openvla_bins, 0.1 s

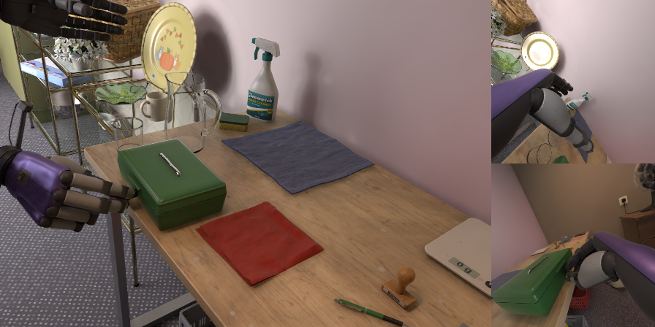R -282 75 959, 81 30 50, 44 24 -87, 0, tips 27 72 216, 42 96 220, 10 87 215, -17 71 107, -37 70 97. L -373 -397 1093, 96 26 -7, -15 30 -94, 168, tips 26 18 216, 37 -182 218, 7 -183 219, -22 -184 213, -49 -181 180. Camera 610, 8 -85 -51

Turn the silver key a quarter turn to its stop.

128 128 129 119 130 117 0 127 123 130 128 130 130 128 129 129 127 128 127 127 128 127 128 128 128 128 128 128 255 128 128 128 128 128 128 128 128 128 128 128 128 128 128 128
